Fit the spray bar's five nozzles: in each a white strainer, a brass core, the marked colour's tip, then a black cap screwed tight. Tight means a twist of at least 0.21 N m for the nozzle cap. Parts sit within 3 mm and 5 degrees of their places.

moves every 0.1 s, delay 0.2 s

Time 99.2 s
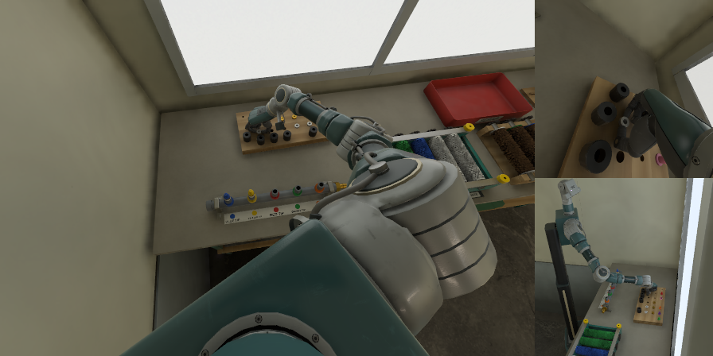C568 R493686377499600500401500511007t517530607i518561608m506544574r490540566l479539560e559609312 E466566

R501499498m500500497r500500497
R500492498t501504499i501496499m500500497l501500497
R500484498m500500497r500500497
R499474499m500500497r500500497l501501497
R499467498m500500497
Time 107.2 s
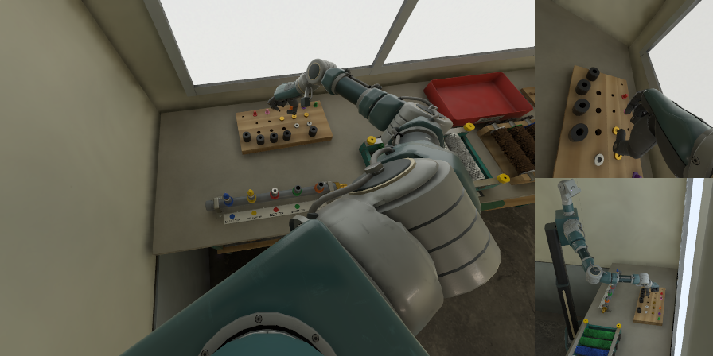C568 R518670390499600499406500535019t517523607i517570607m507544574r490540566l478539560e576597313 E466566

R501519502
R501509498
hold
R500499499
hold
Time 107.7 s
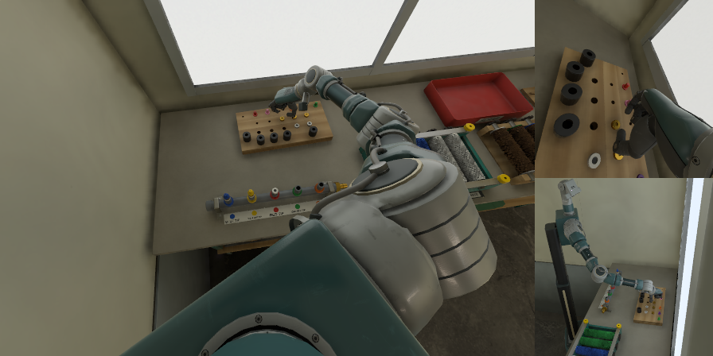C568 R518677393500600500406500535019t517523607i517570607m507544574r490540566l478539560e569601314 E466566

R499500499
R499504499
R499510499
R498514499500501500500
R499516499
R499514498
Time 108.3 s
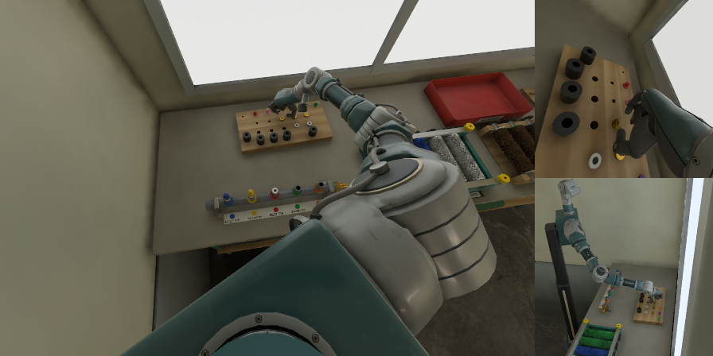C568 R518681393500600500407500536019t517523607i517570607m507544574r490540566l478539560e566603315 E466566

R500511498
R500505498
hold
hold
Rt501505500i500496501
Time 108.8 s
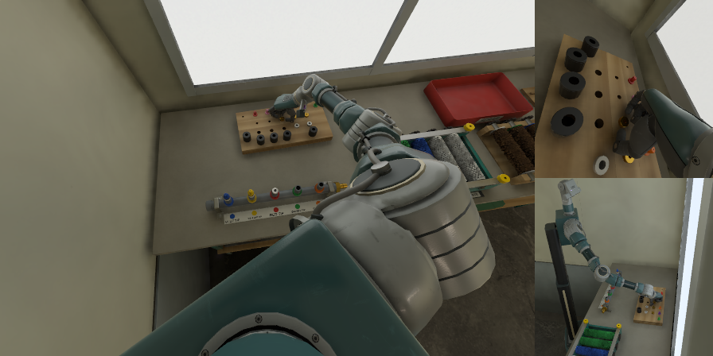C568 R518686393500600500407500536019t517524606i517570607m507544574r490540566l478539560e562605315 E466566

hold
Ri500496501
Ri500496501
Rt500501500i500496500
Rt500501500i500495500
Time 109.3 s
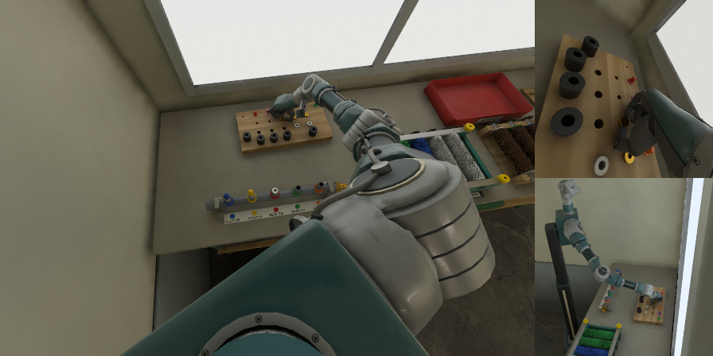C568 R517686393500600500407500536012t517528606i517566607m507544574r490540566l478539560e562605315 E466566

Rt500503500i501495500
Rt500503500
Rt500500499i500499500
Rt500502499i500498499m500500498r500500498l501500498
R501497497m500500497r500500497
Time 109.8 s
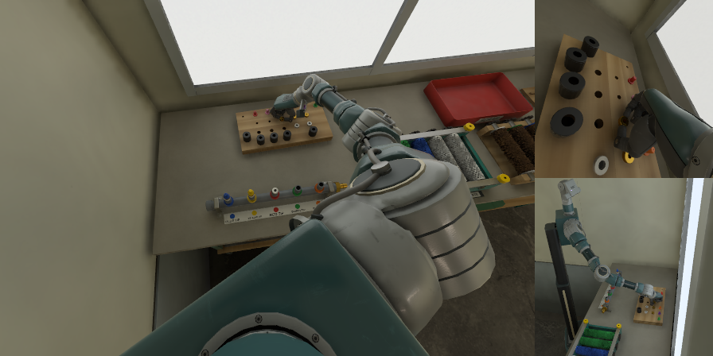C568 R517686394500600500407500536008t517530606i518562608m507544574r490540566l478539560e562605315 E466566

R501489497t501504499i501497499m500500497l501500497
R500477498i501496499m500500497r500500497
R499468498m500500497r500500497l500500498
R499461493500499500500t500503499m500500497l500500498
R498456485m500500497r500500497l500500498
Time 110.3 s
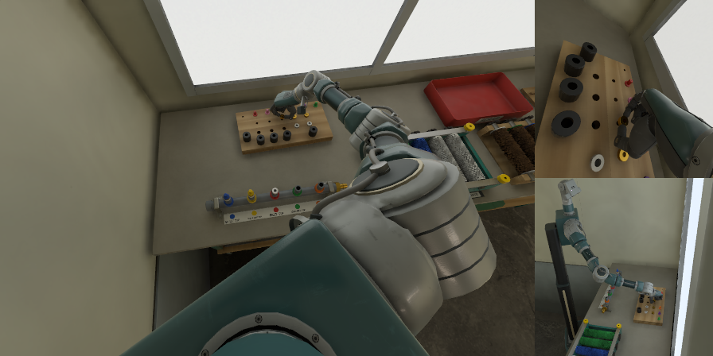C568 R518678393500600500407500536007t518531606i518562608m507544569r490540562l479539556e568602314 E466566

R497461472500498500500e537478491
R495472459500496500500m500500497r500501498l500501498
R494484449500495500500
R493491446500495501500
R493494445500495501500i500495498r499501499l500501499
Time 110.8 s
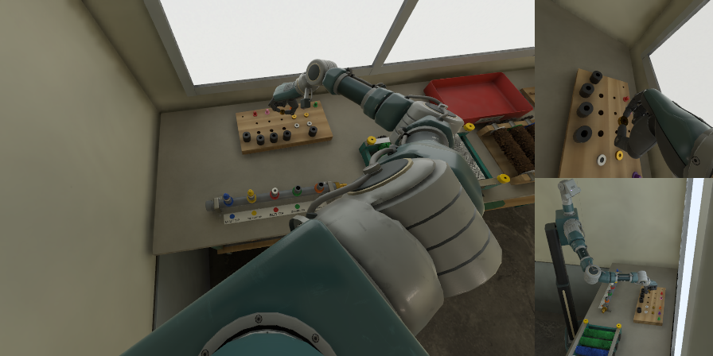C568 R516661374501600501405500531007t518531606i518562608m507544565r490541558l479540553e587591309 E466566

R493494446499495500500
R493494446499495500500
R493494445500495500500
R493495445500495500500
R493495445499495500500
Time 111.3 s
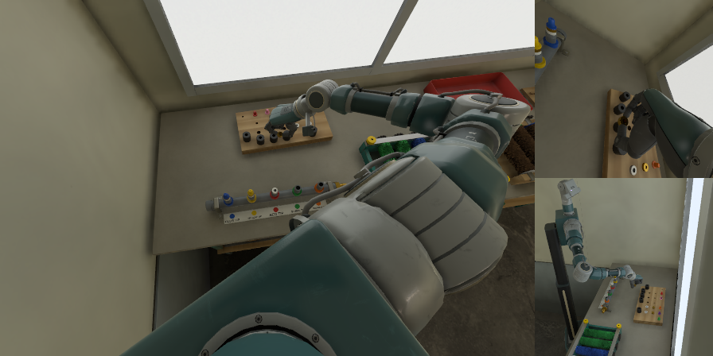C568 R513659349500600501403500523007t518531607i518561608m507544565r490542558l478541553e599578303 E466566

R494495445499495500500
R494495445499495500500
R493496445499495500500
R493498445500496501500
R495506453500496500500
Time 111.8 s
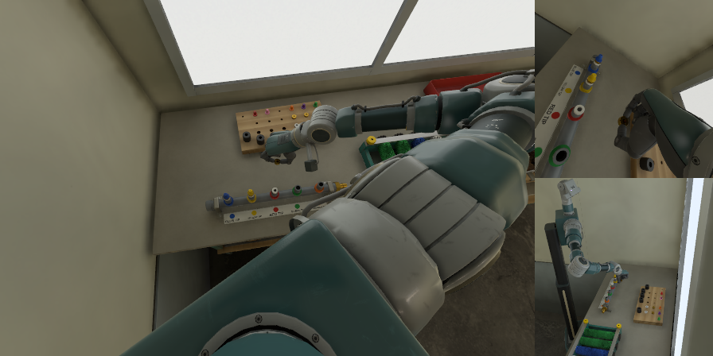C568 R509656318500600500401500514007t518531607i518561608m507544565r490542558l478541553e603567302 E466566

R497518468
R499524483
R499522493500499500500
R499514498
R499506499
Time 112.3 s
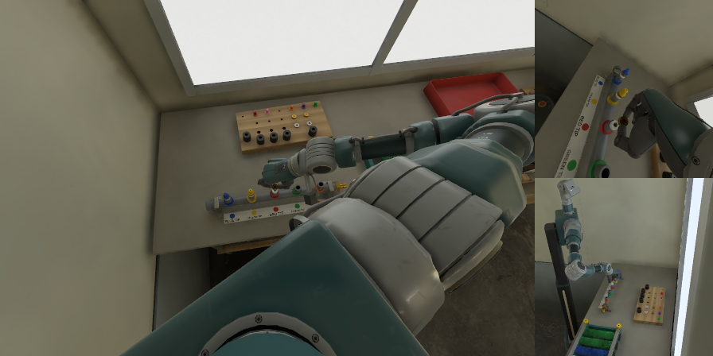C568 R508665306500600500401500510007t518531607i518561608m507544565r490542558l478541553e604577297 E466566

hold
hold
hold
R500501500
R501502501
R500502501
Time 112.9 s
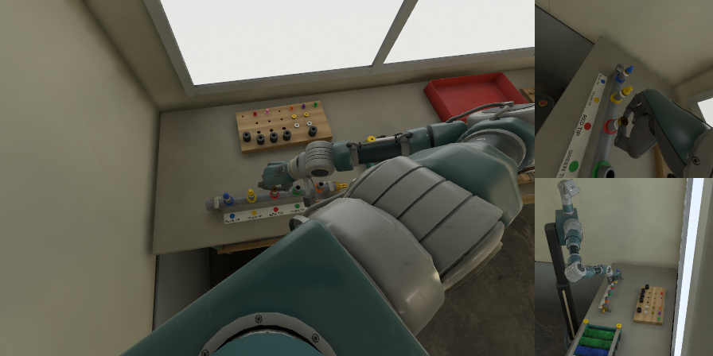C568 R508666306500600500401500510007t518531607i518561608m507544565r490542558l478541553e603578297 E466566

R500502500
R499502499
R499503498
R499503498
R500503499
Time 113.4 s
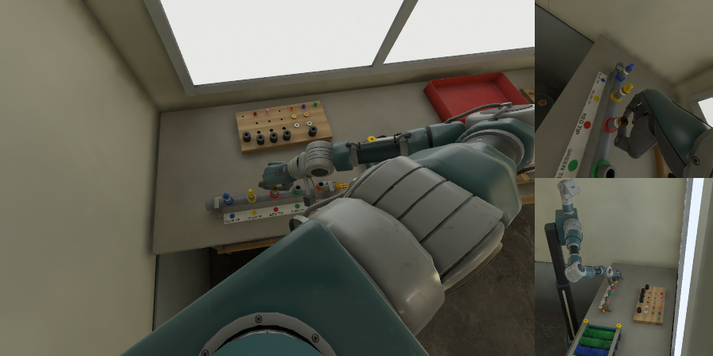C568 R508667307500600500401500510007t518531607i518561608m507544565r490542558l478541553e603579296 E466566

R500502499
hold
hold
hold
R499500499500501500500t500502499i501497498
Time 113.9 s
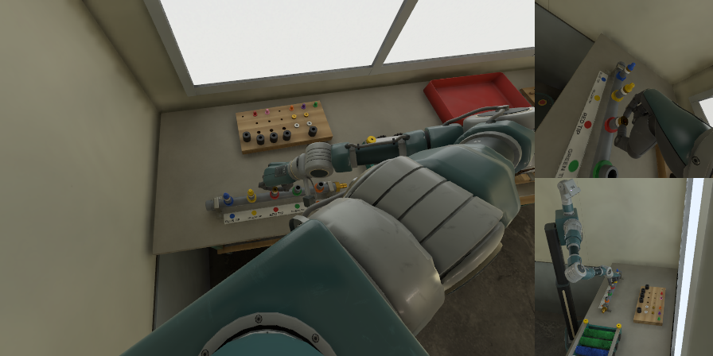C568 R508668307500600500401500510007t518531607i518561608m507544565r490542558l478541553e603580296 E466566

Rt500501500i500499500
R500499499500501500500t500499500i500501500
R500499499t500498500i500501500
Rt500497500i500502500
Rt500497500i500502499
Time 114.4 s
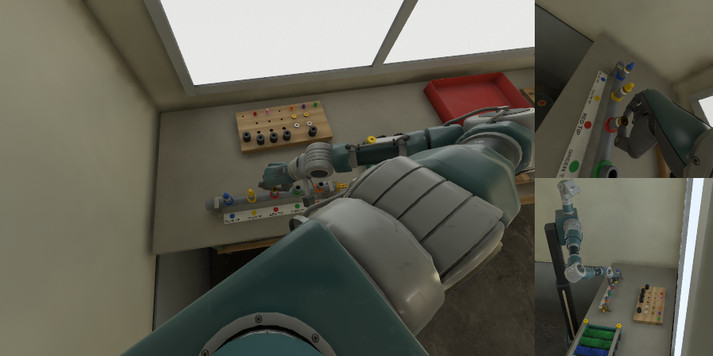C568 R509668307500600500401500511009t518530607i518563608m507544565r490542558l478541553e603580296 E466566

Rt499495500i499506500m500500502r500500501l500500501
R499498498i499506500m500499505r500499504
R499492498m500500506l501497503
R499484499500499500500m500500506l501498504
R498476504m500500505r500500502l500499502
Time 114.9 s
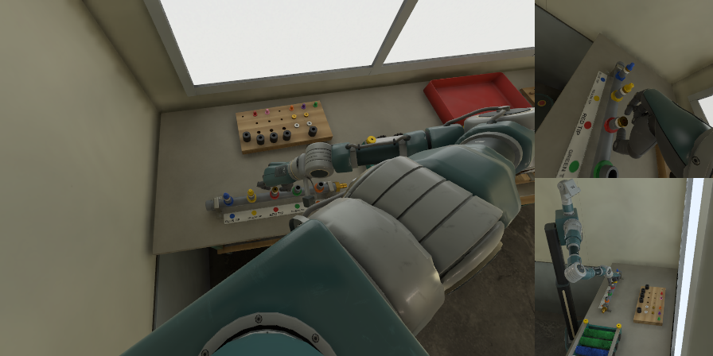C568 R508667307500600500401500512017t517524607i517569608m507543569r490541561l478541554e603579296 E466566

R496473513500501500500r500500502l500500502
R493481528500505500500r500500502l500500502
R491492541500508500500r500500502
R489500548500508500500r500500502l501500502
R489503550501508500500r500500502
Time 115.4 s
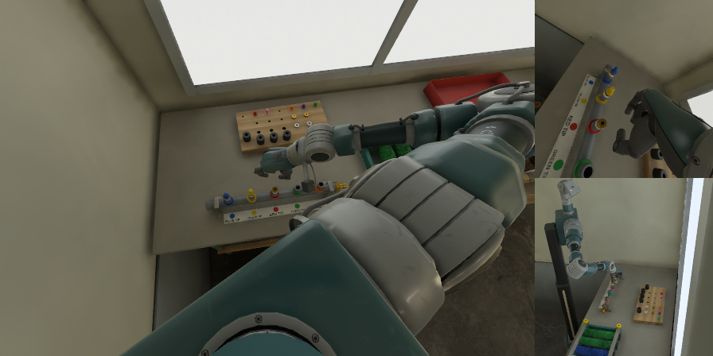C568 R506657318500600500401500517018t517524607i517570608m507543574r490541564l478539558e602573301 E466566

R489504550501508500500
R489504549500509500500
R489504549500509500500
R490504549501509500500
R490504549501508500500
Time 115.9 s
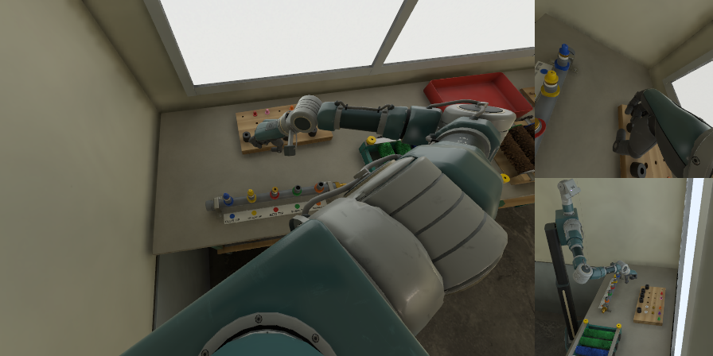C568 R500660348500600499406500533018t517524607i517570608m507543574r490541566l479539559e594588304 E466566

R490505548501508500500
R489504549501509500500
R489504549501509500500
R490504549501508500500
R490505548501508500500
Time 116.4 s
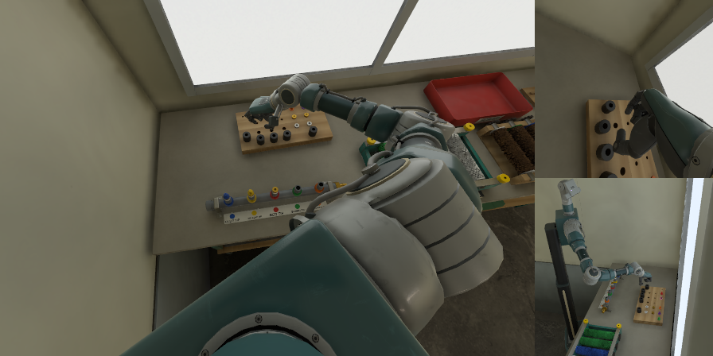C568 R494663375500600499412500547018t517524607i517570608m507543574r490541566l479539559e578599310 E466566

R490508547501508500500
R491513544501508500500
R493520534501506500500
R496526522501504500500
R498524510
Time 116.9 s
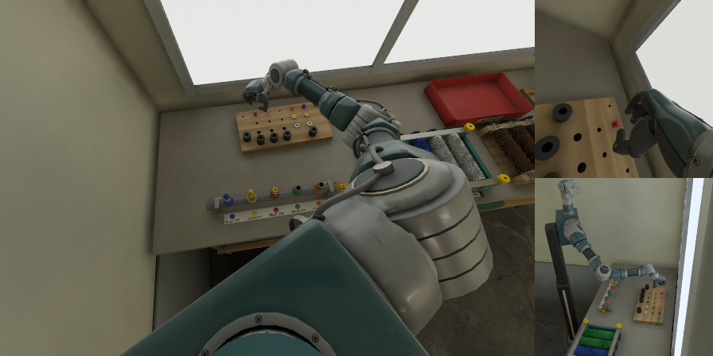C568 R490670397500600499418500557018t517524607i517570608m507543574r490541566l479539559e557603318 E466566

R500517502
R501508499501501500500
hold
hold
hold
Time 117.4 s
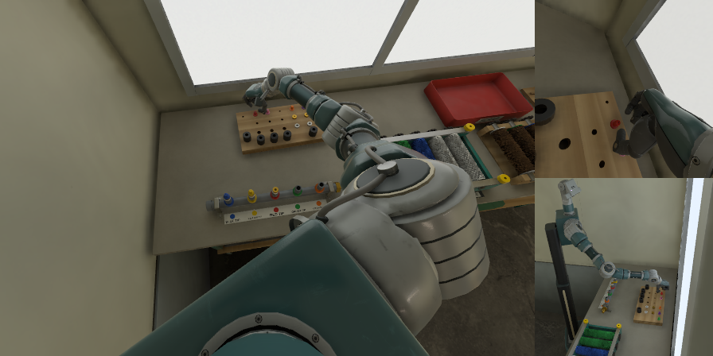C568 R490677400500600500419500559018t517524607i517570608m507543574r490541566l479539559e550605319 E466566

R499499498
hold
hold
R500498497
hold
hold
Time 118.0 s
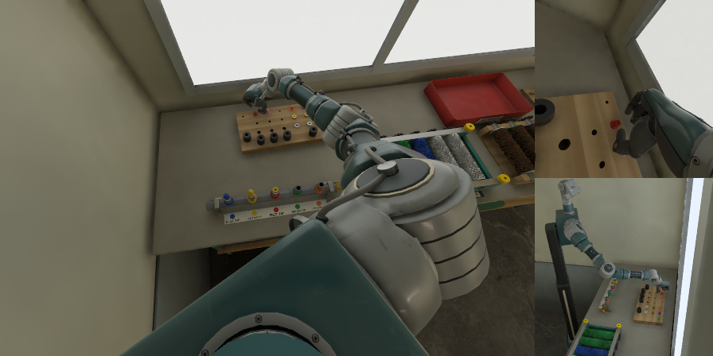C568 R490677399500600500419500559018t517524607i517570608m507543574r490541566l479539559e551605319 E466566

hold
R498504499t500503500i500497500
R498509499t500502499i500498499
R498511499t501504498i501496498m500500497r500500497l500500498
R499511499t500499500i500499500m499500500r500499500l500500501
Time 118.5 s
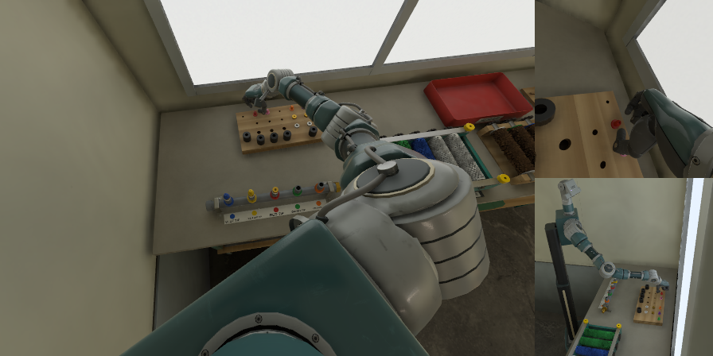C568 R489679399500600500419500559015t517526607i517568608m507543574r490541566l479539559e549606319 E466566

R499511499t500501500i500498500m499500500l500500499
R500509498t500500501i500500501m500500502l500500501
R500505498t500501500i500498500
Ri500500501
hold
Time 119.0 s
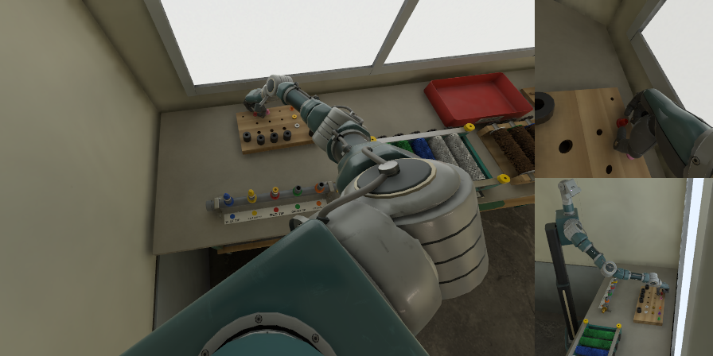C568 R489685400500600500419500559013t517527606i517566608m506543574r490540566l478539559e545607318 E466566

Ri500501500
hold
hold
hold
R501498498
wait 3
Rt500502500i500497500
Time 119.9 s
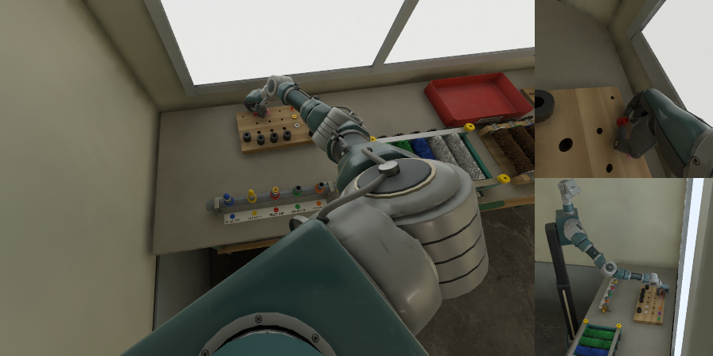C568 R489684400500600500419500559011t517528606i517565608m506543574r490540566l478539559e545607318 E466566

Rt500505500i500495500
hold
R499499497i501495500
Ri501495500
Rt501501500i501495500
Rt500502500i500495500
Rt500503500i500495500
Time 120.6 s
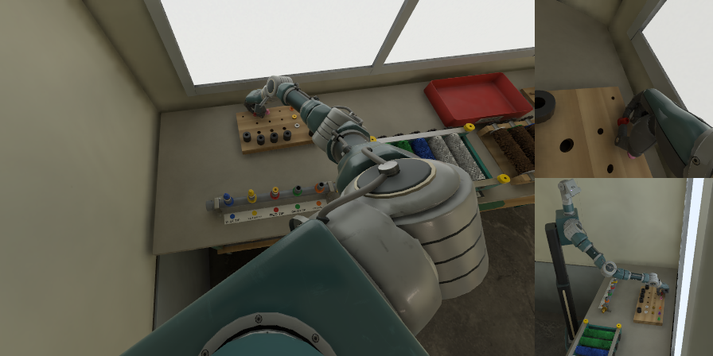C568 R489684400500600500419500559004t517533606i519559608m506543574r490540566l478539559e545607318 E466566

Rt500500499i500499499
Rt501502498i501497497m500500498r500501498l501500498
R500497498t501503498m500500497r500500497
R500490498t501504499i501496499m500500497l501500497
R501482498t500503499m500500497r500500497
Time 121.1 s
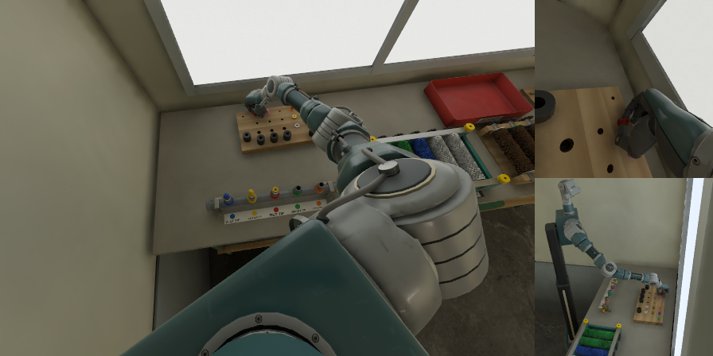C568 R489684400500600500419500559001t518534606i519557607m507543573r490540564l479539558e545607318 E466566

R501471498m500500497r500500497l500500498
R501463495500499500500i500496498m500500497l500500498
R502459485500497500500m500500497r500500497l500501498
R505460472500495500500
R508470458500492500500m500500497r500501498l500501498e544489490
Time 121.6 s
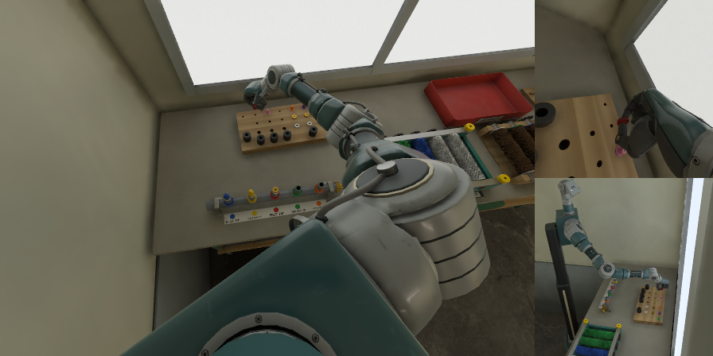C568 R490667396500600500417500556001t518534606i518557608m507543568r490540560l479540554e556604318 E466566

R510483449500490500500
R510492445499489500500
R510494445499489500500m500501499r500501499l500501499
R510495445500489500500
R510495445500489500500
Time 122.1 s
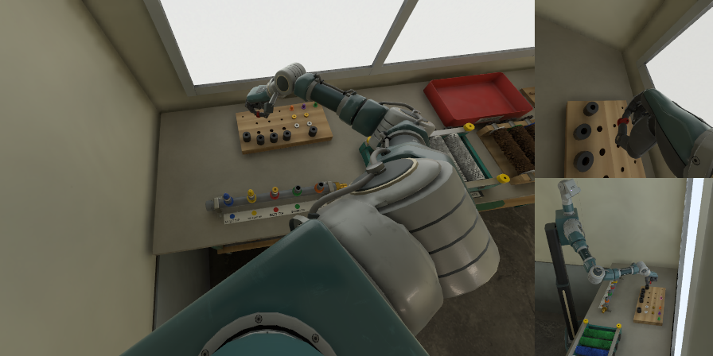C568 R496660370500600501409500541001t518534606i518557608m507544565r490541558l478541552e579598310 E466566

R510495445499489500500
R510495445499489500500
R511495445499489500500
R511494445499488500500
R510494445499488500500
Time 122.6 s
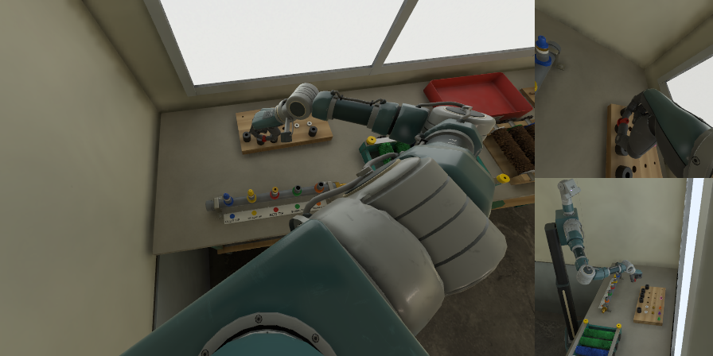C568 R501657344500600501403500524001t518534606i518557608m507544565r490541558l478541552e595586304 E466566

R510495445500489500500
R510496445500489500500
R510498446499489500500
R509507454499491500500
R507515464500493500500
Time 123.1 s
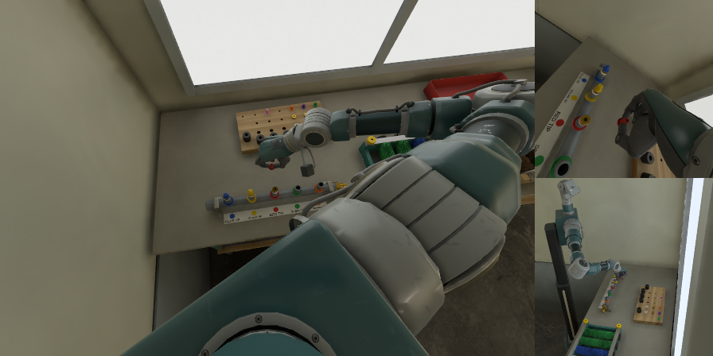C568 R507655316500600501400500504001t518534606i518557608m507544565r490541558l478541552e602570302 E466566

R503519479
R501517492
R500510498
R499503500
hold
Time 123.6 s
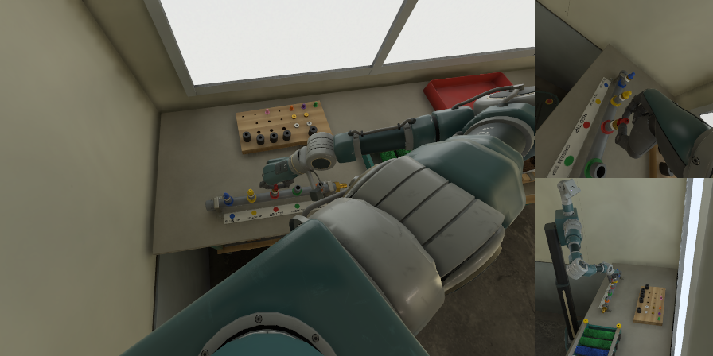C568 R509662306499600500400499498001t518534606i518557608m507544565r490541558l478541552e603573300 E466566

hold
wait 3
R499500499t499502499i501495497r500501500
hold
hold
R499500498
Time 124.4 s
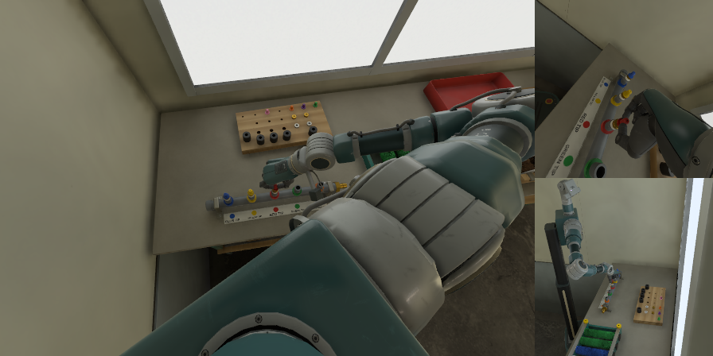C568 R508663307500600500400500497001t517534606i518557608m507544565r490542558l478541552e603574300 E466566

hold
R499501498499500502500
R499503498499500505500
R500504498499500506500
R500503498
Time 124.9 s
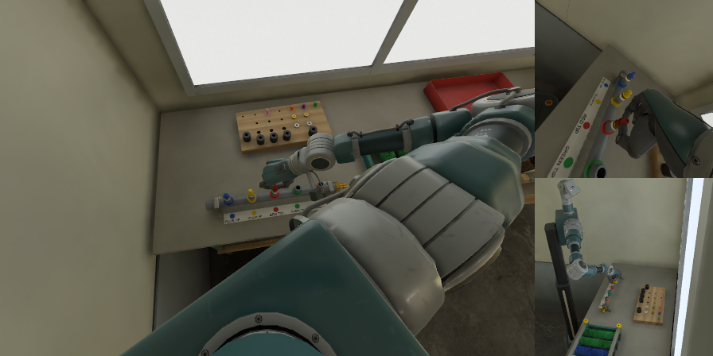C568 R508664306495600499400495498001t517534606i518556608m507544565r490542558l478541552e603573300 E466566

hold
R499502498
R499503498
R499503498
hold
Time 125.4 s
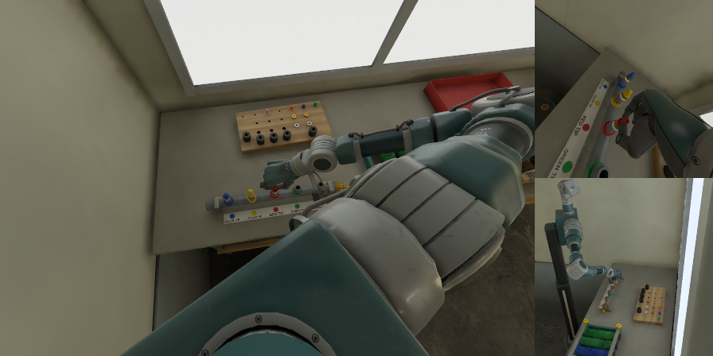C568 R508665306493600499400493498001t517534606i518556608m507544565r490542558l478541552e603574300 E466566

hold
hold
Rt500501500i501498499
R499500498500501500500t501500500i500499500
Rt500499500i500501500
Rt500498500i500502500
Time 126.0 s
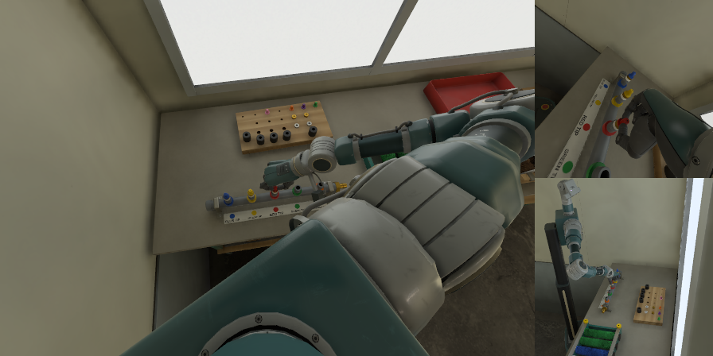C568 R508665306493600499400493498002t517534606i519557609m507544565r490542558l478541552e603574299 E466566

Rt500497500i500502500
Rt500497500i500503500
R500499499t499492501i498509499m500499504r500499502l500500502
R500497499t499492500i498511499m500500506r500497503l500500503
R499491498t500495500m500500506r500499506l500500503
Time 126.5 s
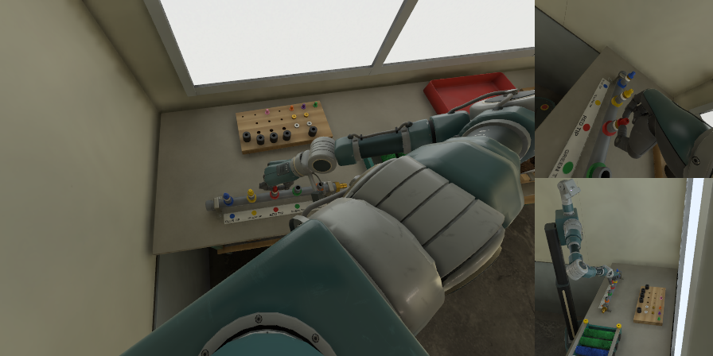C568 R508665306493600499400493498009t517529606i518562608m507544565r490542558l478541552e603574299 E466566

R500485499m500500505l501498505
R504481509501501500500i500501500m500500504l501498503
R510481522501505500500r500500502l501499503
R515488534500508499500r500500502
R520498542500510499500l500500502
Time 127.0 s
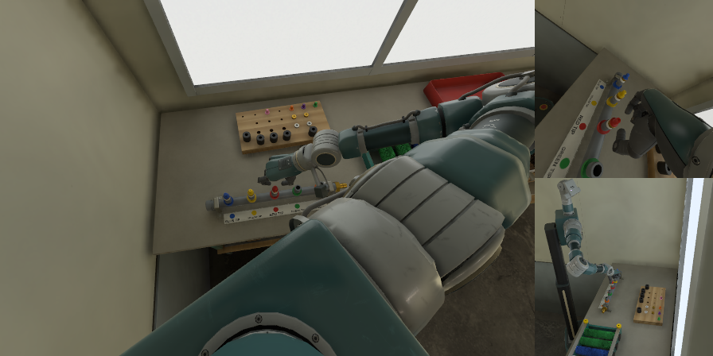C568 R511658311493600500400493501018t517524606i517570608m507544573r490541564l479539558e603563303 E466566

R521503545500511499500r500500501
R522504546500512499500
R521504545500512499500
R521504545501511498500
R520504545500511498500
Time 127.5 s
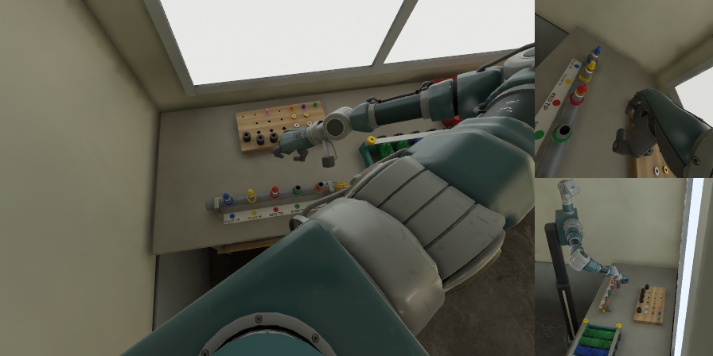C568 R524659338495600500403495523018t517524607i517570608m507544574r490541566l479539560e602557305 E466566

R521504546500511499500
R521505545500511499500
R522504546501512499500
R522504546500512498500
R522505545500511498500
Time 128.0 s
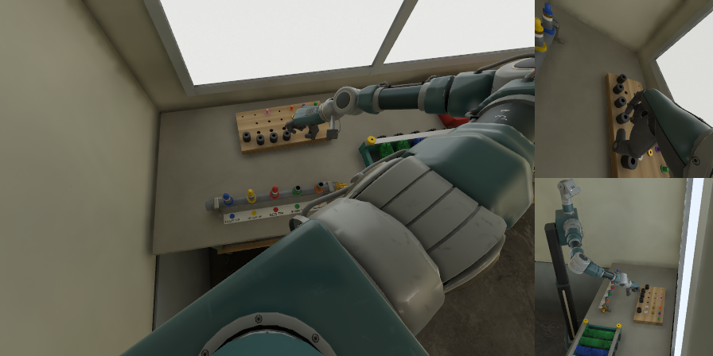C568 R536662363498600501410498543018t517524607i517570608m507544574r490541566l479539560e602565304 E466566

R521508544500511499500
R521513541500511499500
R516522531501508499500
R510528519501505499500
R504525508
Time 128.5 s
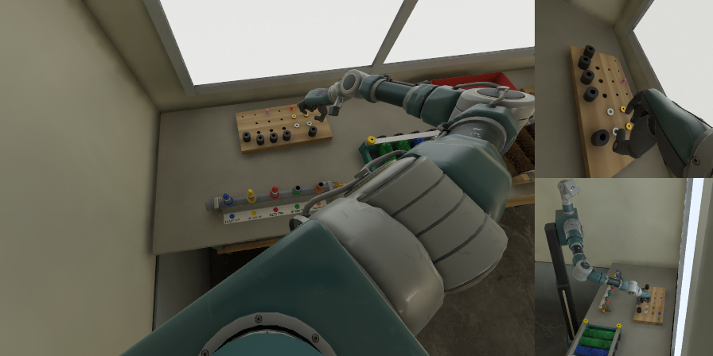C568 R546671384499600500418499558018t517524607i517570608m507544574r490541566l479539560e596582305 E466566

R501517501
R500508499
R500502498
hold
hold
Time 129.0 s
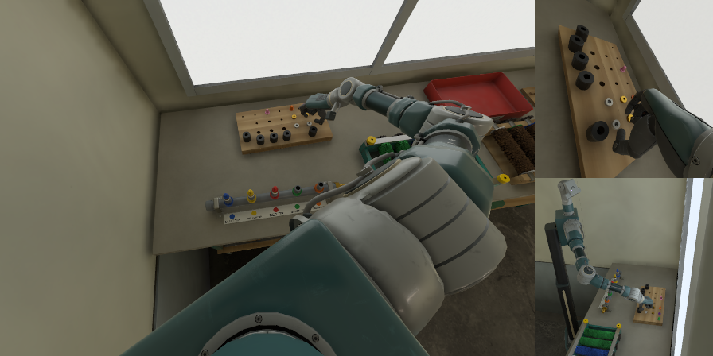C568 R547677385500600500419500558018t517524607i517570608m507544574r490541566l479539560e591589305 E466566

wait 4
R500498499
hold
hold
R499499498
R499502498
R499508499
R499513500
R499516500
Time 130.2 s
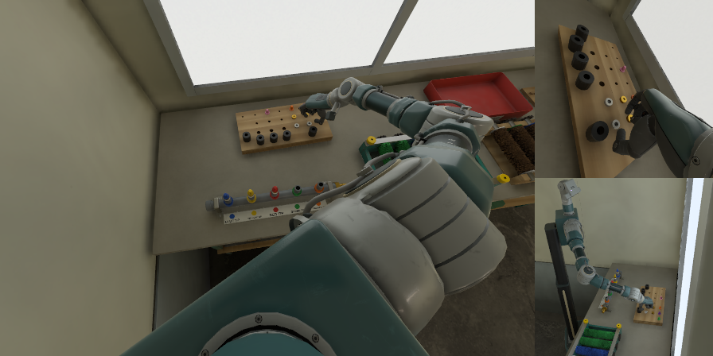C568 R547678385500600500419500558018t517524607i517570608m507544574r490541566l479539560e590591305 E466566

R499516499
R499513498
R500508498500501499500
hold
R500500498500500500500
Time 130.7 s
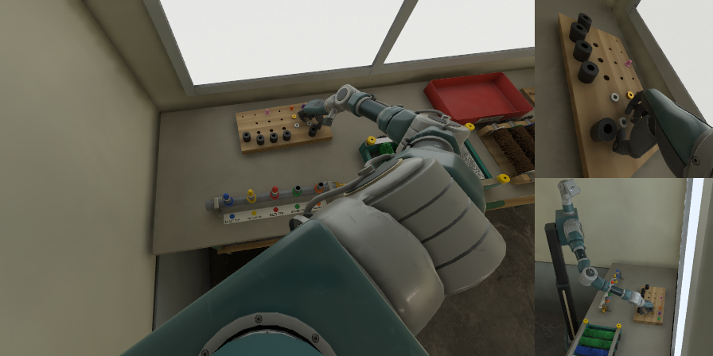C568 R546686386500600500419500558018t517524607i517570608m507544574r490541566l479539560e586597305 E466566

hold
hold
hold
Rt500505500i500495500
R500500499
hold
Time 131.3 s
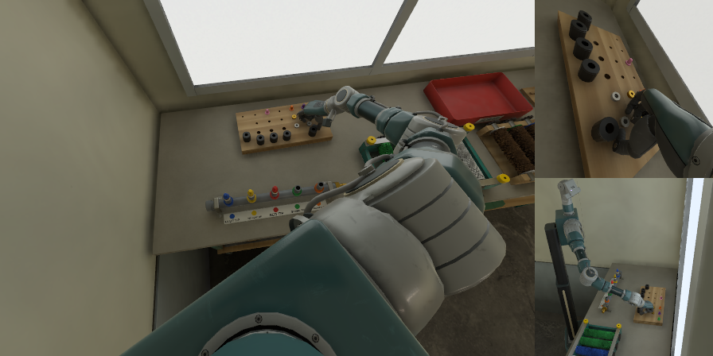C568 R546686386500600500419500559018t517524606i517570607m507544574r490541566l479539560e586597305 E466566

Ri500496501
Ri500496501
Rt500502500i500496501
Rt500503500i500495500
Rt500504500i500495500
Rt500500499i500498499l500500499
